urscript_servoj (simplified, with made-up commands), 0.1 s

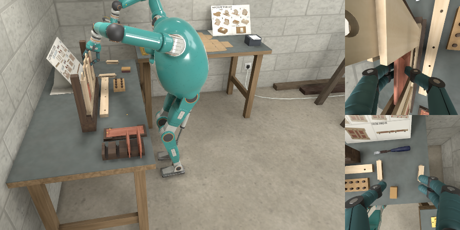R joints 45 119 -28 124 -75 63 -55, 404 -406 1023, 30 0 -95, -3 -100 -1, 68, tips 0 -43 145, 12 42 146, -12 42 146. L joints 121 41 -91 95 86 -73 81, 543 8 1000, 37 0 -93, -93 1 -37, 9, tips 0 11 143, 12 -15 148, -12 -15 147. Torso joints 453. Base. Camera 352 1660 1703, -17 -80 -57, -98 20 1
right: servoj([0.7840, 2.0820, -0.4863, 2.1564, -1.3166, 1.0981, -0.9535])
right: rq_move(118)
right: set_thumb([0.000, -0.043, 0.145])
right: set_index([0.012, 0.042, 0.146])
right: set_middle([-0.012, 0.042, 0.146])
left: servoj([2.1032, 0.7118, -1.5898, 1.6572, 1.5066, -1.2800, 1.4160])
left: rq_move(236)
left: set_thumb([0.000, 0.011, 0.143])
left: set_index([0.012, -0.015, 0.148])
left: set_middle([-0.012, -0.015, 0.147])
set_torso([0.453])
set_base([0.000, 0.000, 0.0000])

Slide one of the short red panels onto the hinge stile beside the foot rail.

right: servoj([0.7840, 2.0812, -0.4848, 2.1556, -1.3169, 1.0998, -0.9531])
left: servoj([2.0609, 0.6981, -1.6260, 1.6929, 1.4112, -1.2332, 1.4853])
left: rq_move(255)
left: set_thumb([0.000, -0.010, 0.132])
left: set_index([0.012, 0.011, 0.135])
left: set_middle([-0.012, 0.011, 0.134])
